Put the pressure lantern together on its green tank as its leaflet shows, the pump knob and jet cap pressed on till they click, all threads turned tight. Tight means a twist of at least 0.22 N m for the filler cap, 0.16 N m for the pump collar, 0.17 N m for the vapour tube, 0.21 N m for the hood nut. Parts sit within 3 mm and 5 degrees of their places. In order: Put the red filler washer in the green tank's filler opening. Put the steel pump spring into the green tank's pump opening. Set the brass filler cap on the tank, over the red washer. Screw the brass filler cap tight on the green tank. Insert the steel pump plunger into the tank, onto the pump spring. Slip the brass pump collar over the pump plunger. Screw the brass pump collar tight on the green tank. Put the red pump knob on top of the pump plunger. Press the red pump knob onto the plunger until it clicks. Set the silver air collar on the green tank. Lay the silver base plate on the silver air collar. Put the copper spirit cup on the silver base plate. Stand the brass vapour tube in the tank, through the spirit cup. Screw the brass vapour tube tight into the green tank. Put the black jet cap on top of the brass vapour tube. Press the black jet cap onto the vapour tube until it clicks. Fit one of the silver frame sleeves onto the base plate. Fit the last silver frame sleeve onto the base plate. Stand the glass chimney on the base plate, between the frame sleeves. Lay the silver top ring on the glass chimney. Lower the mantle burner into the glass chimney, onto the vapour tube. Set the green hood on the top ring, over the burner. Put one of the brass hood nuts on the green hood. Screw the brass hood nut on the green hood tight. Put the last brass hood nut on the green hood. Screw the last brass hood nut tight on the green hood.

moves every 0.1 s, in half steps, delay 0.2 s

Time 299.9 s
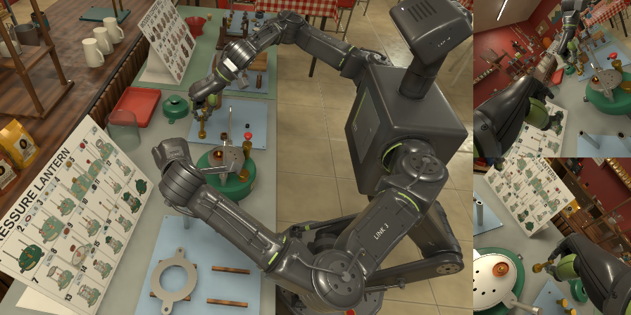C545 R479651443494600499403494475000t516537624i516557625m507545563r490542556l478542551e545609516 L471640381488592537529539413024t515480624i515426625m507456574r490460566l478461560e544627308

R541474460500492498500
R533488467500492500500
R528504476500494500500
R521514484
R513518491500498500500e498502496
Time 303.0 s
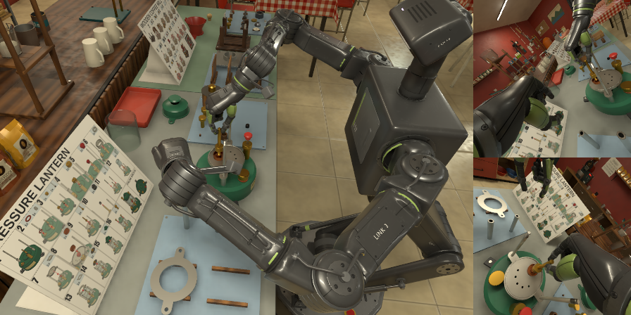C545 R492650428496600498406495466000t516537624i516557625m507545563r490542556l478542551e542606510 L471639381488592537529539413024t515480624i515426625m507456574r490460566l479461560e544628308

R502502502
R502502502
R502504502
R502504502
R502502502
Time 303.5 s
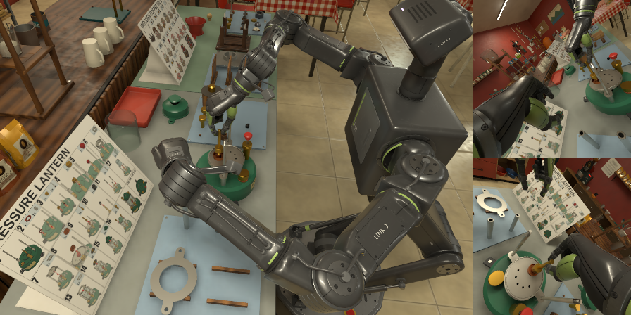C545 R492651428495600498406495465000t516537624i516557625m507545563r490542556l478542551e542607510 L471640381488592537529539413024t515480624i515426625m507456574r490460566l479461560e544628308

R502502502
R502502502
R502502502
R502502502
R502502504
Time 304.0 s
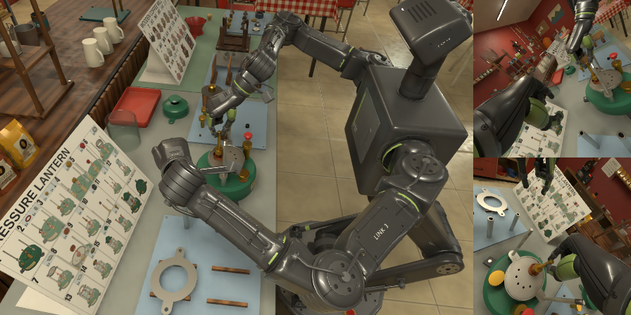C545 R492652428495600498406495466000t516537624i516557625m507545563r490542556l478542551e542608510 L471640381488592537529539413024t515480624i515426625m507456574r490460566l479461560e544628308

R502502502
R502502502
R502502502
R502498502
hold
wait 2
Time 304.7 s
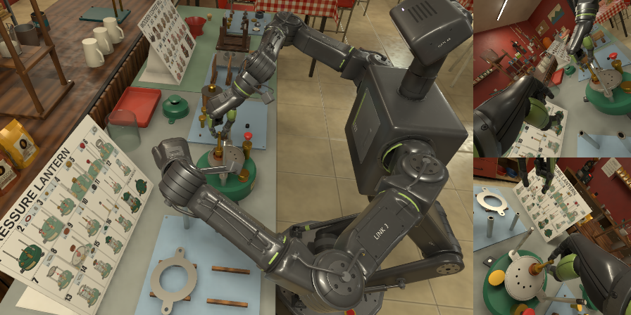C545 R492653428495600498406495466000t515537624i516557625m507545563r490542556l478542551e542608511 L471640381488592537529539413024t515480624i515426625m507456574r490460566l479461560e543628308

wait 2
Rt501508497m500500501r500500501l500500501
Rt500498500i500502500m500500502r500499502
Rt499495500i500505500m500500503l500499502
Rt496496500i503504500r500500502
Rt493500500i507501500m500500502r500500502l501499502
Rt491504500i509497500m500500502r500500502
Rt492505500i507495500
Rt498506500i502494500r500500501l500500501
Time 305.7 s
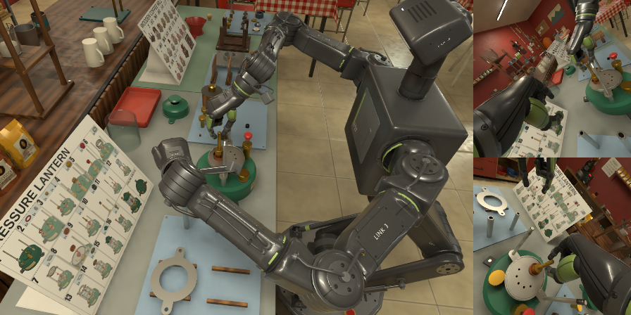C545 R492653428495600498406495466005t513533624i518561625m507545566r490542558l478541553e542608511 L471640381488592537529539413024t515480624i515426625m507456574r490460566l479461560e543628308

Rt505509499i498491498m500500501r500500501
Rt509511498i495489497
Rt510506499i496493498m500500501r500500501
Rt509506499l501500501
hold
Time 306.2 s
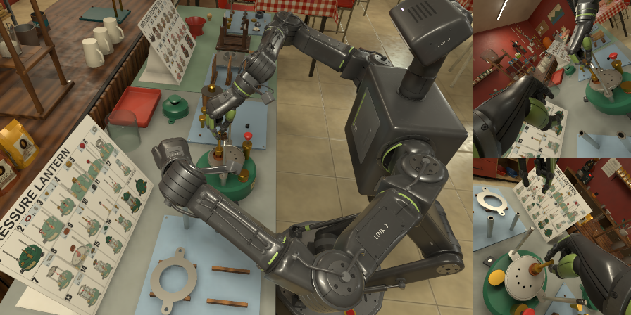C545 R492653428495600498406495466000t507541624i524553624m507545568r490541560l478540554e542608511 L471639381488592537529539413024t515480624i515426625m507456574r490460566l479461560e543628308

Rt509507498i497493497m500500501
Rt510508497i497493496
Ri497492496
Rt510509496
Ri498491496r500500501
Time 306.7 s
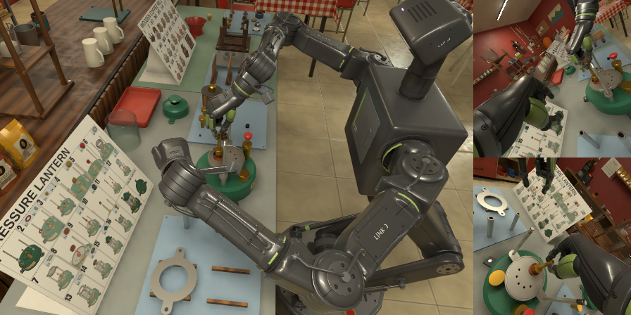C545 R492653428495600498406495465000t508539624i520555625m507545570r490541561l479540555e542608511 L471640381488592537529539413024t515480624i515426625m507456574r490460566l479461560e544628308

Rt510510496
Rt506498500i498501500
Rt505496500i499504500
Rt504495500i499505500
Rt500497500i501504500
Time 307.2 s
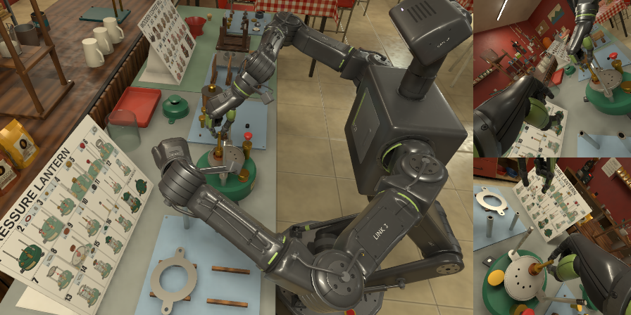C545 R492654428495600498406495466000t512538623i516556625m507545570r490541562l479540556e542608511 L471640381488592537529539413024t515480624i515426625m507456574r490460566l479461560e544628308

Rt494499500i505501500
Rt490502500i509498500
Rt490505500i509495500
Rt495506500i505494499
Rt502508500i499492499
